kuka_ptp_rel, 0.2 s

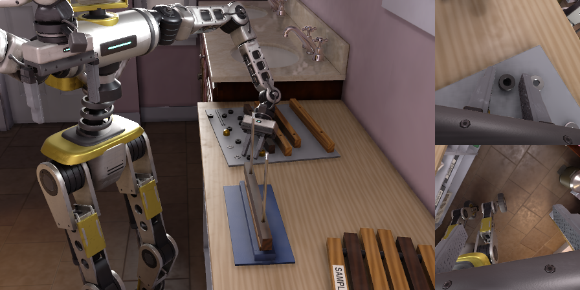R joints -7 124 29 110 -51 95 -147, 336 -322 437, 0 0 -100, 0 -100 0, 110. L joints 63 86 -119 90 -22 45 -131, 267 375 26, 13 -69 -71, -98 -19 0, 30. Torso joints 464. Base. Camera 1054 -799 778, -55 70 -46, 78 62 1

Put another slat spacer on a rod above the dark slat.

L: PTP_REL {A1 -0.04, A2 -0.04, A3 -0.01, A4 -0.07, A5 0.09, A6 -0.01, A7 -0.07}
L: GRIP(13.1)
